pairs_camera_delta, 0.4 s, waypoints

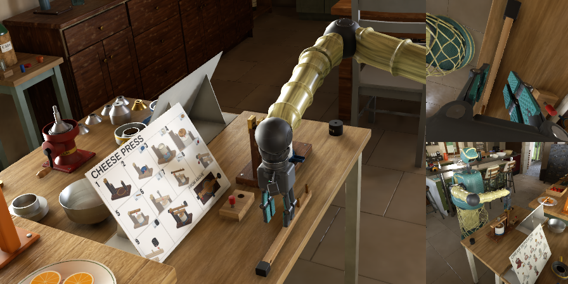R 169 185 1376, 11 87 48, -88 -14 46, 41. Camera 1681, -11 -87 -48

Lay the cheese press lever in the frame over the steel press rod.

position x=-7 y=+35 z=-22 rotation rx=-0.4 ry=-0.6 rz=+0.0
